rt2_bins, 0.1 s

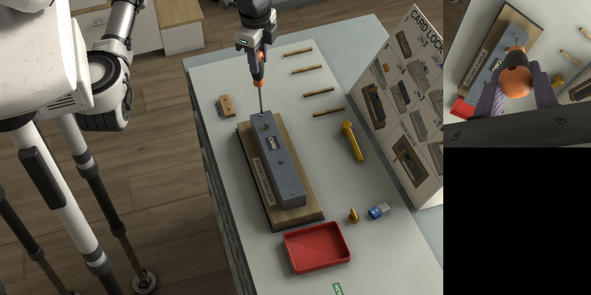R 608 43 1127, 0 0 -100, 68 73 0, 31. Base. Camera 374 -911 2013, 8 64 -77, 97 -24 -10

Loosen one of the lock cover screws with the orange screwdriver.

0 128 128 128 128 128 83 202 128 128 128
